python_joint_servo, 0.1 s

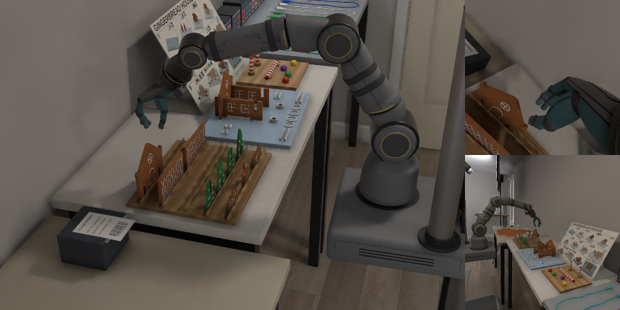R joints -7 24 2 78 -10 41 14, 610 77 1009, 0 -2 -100, 100 0 0, 22, tips 12 22 105, 17 56 106, 3 56 105. Torso joints 488. Base. Camera 52 1358 1734, 24 -83 -51, -96 -26 -2
arm.servo_j([-0.128, 0.427, 0.029, 1.369, -0.181, 0.715, 0.239])
arm.gripper.move(0.022)
arm.move_thumb(0.012, 0.022, 0.105)
arm.move_index(0.017, 0.056, 0.106)
arm.move_middle(0.003, 0.056, 0.105)
torso.move(0.488)
base.move(0.000, 0.000, 0.000)

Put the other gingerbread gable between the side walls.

arm.servo_j([-0.204, 0.473, 0.016, 1.327, -0.218, 0.719, 0.339])
arm.gripper.move(0.021)
arm.move_index(0.017, 0.056, 0.105)
